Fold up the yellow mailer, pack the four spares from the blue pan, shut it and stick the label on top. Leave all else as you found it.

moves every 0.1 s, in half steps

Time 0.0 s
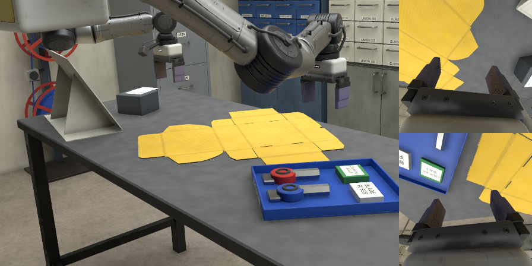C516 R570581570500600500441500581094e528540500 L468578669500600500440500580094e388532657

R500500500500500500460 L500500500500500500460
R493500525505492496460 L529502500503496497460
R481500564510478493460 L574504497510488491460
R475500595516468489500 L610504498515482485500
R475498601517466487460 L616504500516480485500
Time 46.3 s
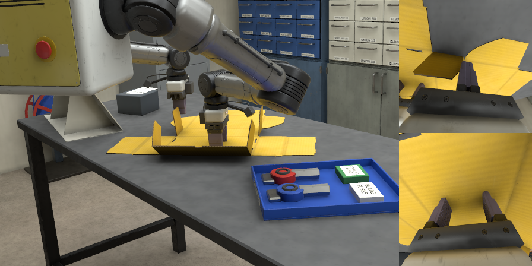C516 R504620621500600500479500402066e542566550 L474607672500600500521500598000e406541632

L487472456
L485462440
L483464428
L483472418e454490520
L483486411e460496514
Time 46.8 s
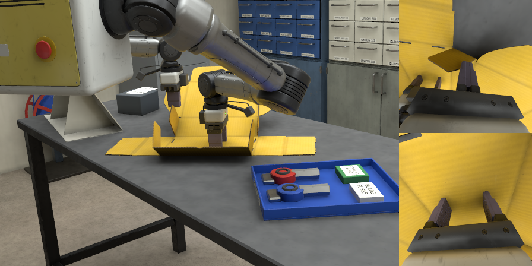C516 R503620621500600500480500402066e542566549 L471597657500600501521499598000e393539638

L480500410e467506507
L481518412e473518501
L483530418
L486530437
L489524462
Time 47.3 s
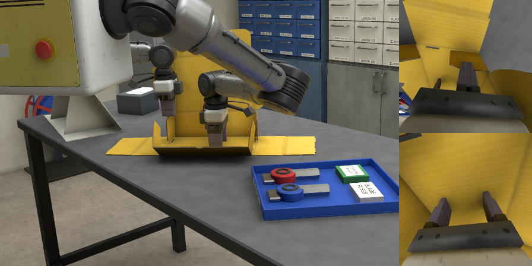C516 R503620621500600500480500402066e542566550 L467601639500600501521499598000e386542638

L495520483
R498508492 L495522491
R502468493
R507420490e527464501 L496518499
R523390479
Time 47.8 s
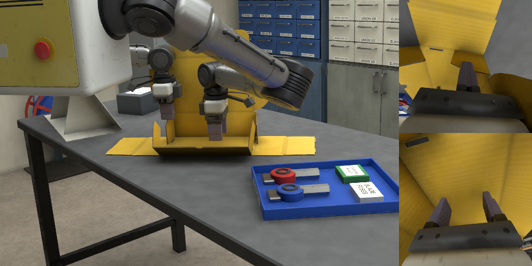C516 R504610620500600500479500402066e545563549 L467602637500600500522500598000e386543638

R537392462
R548412443
R555432430
R566460419
R571490413
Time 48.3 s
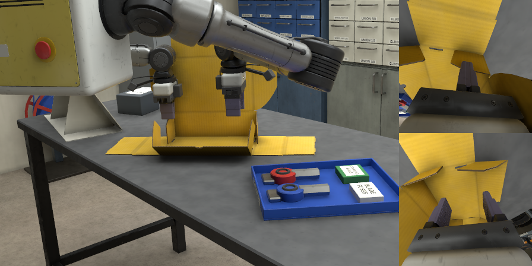C516 R519592604500600501479501402066e558551535 L467602638500600500522500598000e386543638

R559528423
R541550449
R522540483
R512514513
R507496540
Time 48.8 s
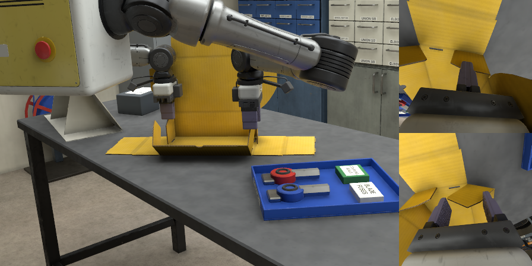C516 R527599597500600500479500402066e562548522 L467602638500600501521499598000e386543638

R510492555
R512498565
R513506567
R511518561
R509524554
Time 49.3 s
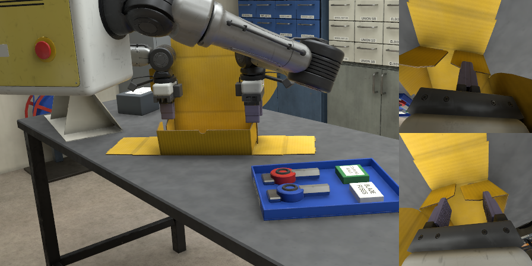C516 R530600613500600500479500402066e558551535 L467602638500600500521499598000e386543638

R505528532
R501524510
R499520496
R498516492
hold
hold
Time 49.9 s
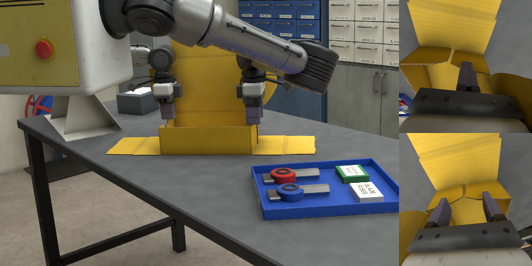C516 R531602617500600500479500402065e556552539 L467602638500600500521500598000e386543638

L477488494500482500500
L456468492498464501500
L432472488498442501500
L417492486500428500500
L410510482500422500500e413516500
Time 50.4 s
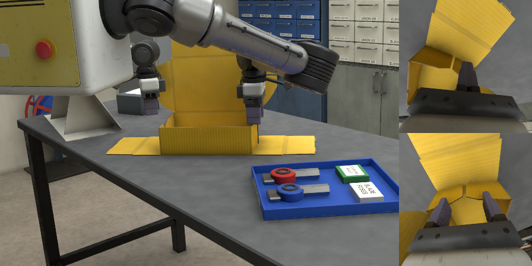C516 R531602617500600500479500402066e556553538 L453598636500600501477500597000e373544640

L411518488498420501500
L415528495498420501500
L420538502498420501500
L421546508500420500500
L422550512501420502500
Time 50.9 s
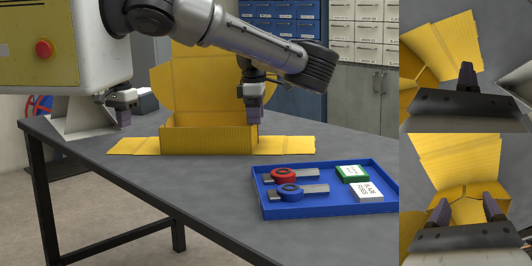C516 R531602617500600501479500402066e556552538 L432606636500600500419500558000e352551636

L424550511501420502500e432522474
L428546510500424500500
L454530505500452500500
L482512501
L498502499500498500500
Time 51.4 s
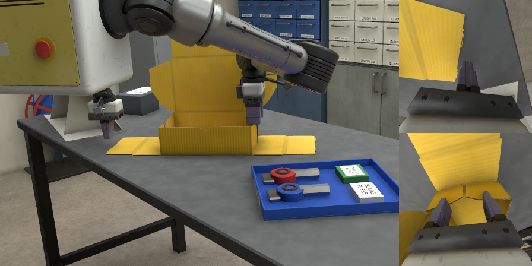C516 R531602617500600500479500402066e556552538 L420614638500600500402500519000e340555631

hold
L497504497
L498522499
L498542499498502501500
L499540496
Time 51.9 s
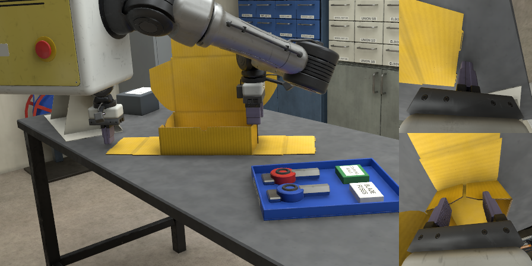C516 R531602617500600501479500402066e556552538 L420619639500600499402500519000e340557630

L501524496
L505510496
L509504495
L513502494
L511498495
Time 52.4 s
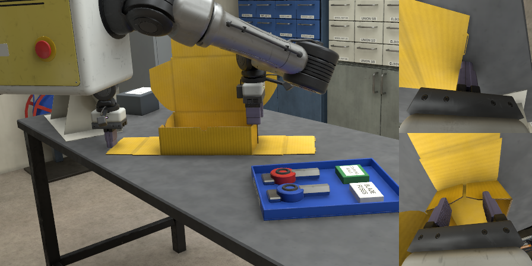C516 R531602617500600501479500402066e556552538 L422621638500600500402500519000e342558629

L507488494
L505474494
L509456495
L517442493
L533436491e523474521
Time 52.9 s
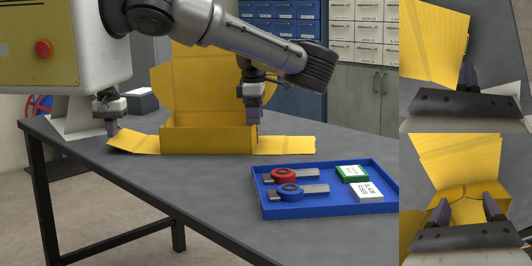C516 R531602617500600501479501402066e556552538 L424611638499600500402499519000e343556631

L548438486
L558454485
L560474483
L558490483
L556502484
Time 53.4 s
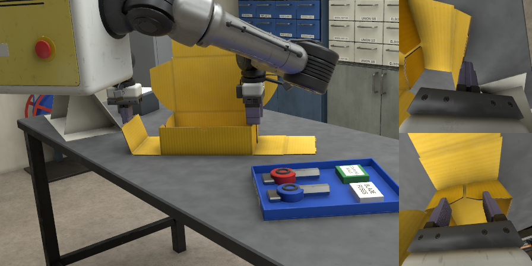C516 R531602617500600501479501402066e556552538 L438602635500600500402500519000e355553635

L552506485
L544512487
L521540492
L499562496500500500512
L493526496
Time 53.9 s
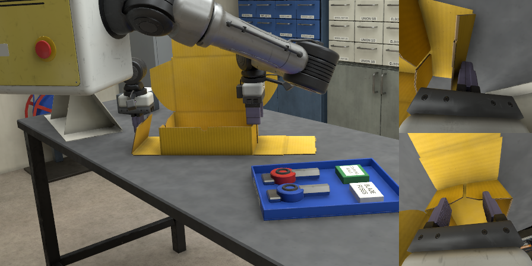C516 R531602617500600501479501402066e556552538 L444611634500600500402500519000e363557634

L505470494500500500525e505482511
L523444493
L535450492500500500538
L547462489
L554472486499500498534
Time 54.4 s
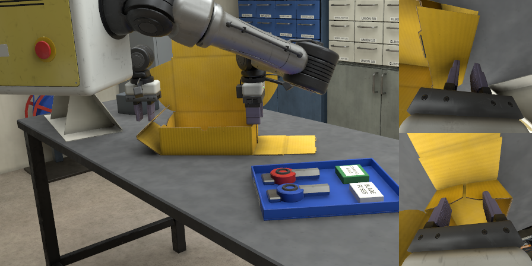C516 R531602617500600500479500402066e556552538 L452600632500600500402500519029e369554636

L558484485
L556496486500500500524
L547506489
L535514490
L525532493500502500494
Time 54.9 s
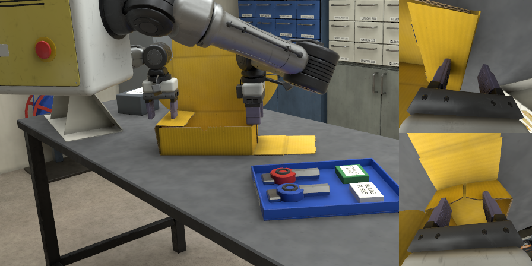C516 R531602617500600501479501402066e556552538 L465599630500600500402500519058e382554634

L517550493500502500482
L507564494
L497564497500500500460
L493548498501500502460
L493526498501500502460
